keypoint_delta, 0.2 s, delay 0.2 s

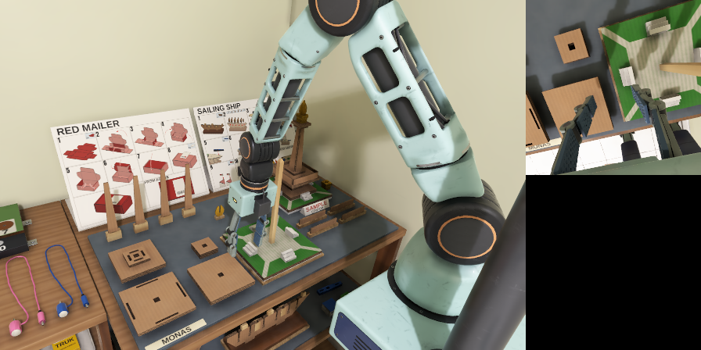R 1 586 711, -5 100 8, 81 0 59, 66. Base. Camera 674, 4 48 88, 100 -8 0

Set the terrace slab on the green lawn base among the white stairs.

R496498473460497486525498533 B500500500
